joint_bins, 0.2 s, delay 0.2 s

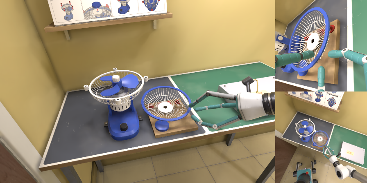R joints 38 85 -105 109 -83 -35 -33, 417 -332 59, 82 28 -50, -45 -24 -86, 32, tips 0 -23 199, 20 11 199, -19 11 199. Torso joints 419. Base. Camera 182 62 454, 69 -45 -57, -59 -80 -8

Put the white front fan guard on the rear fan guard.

128 128 128 127 127 129 129 46 128 128 128 128 128 128 128 128 128 128 128 128 128
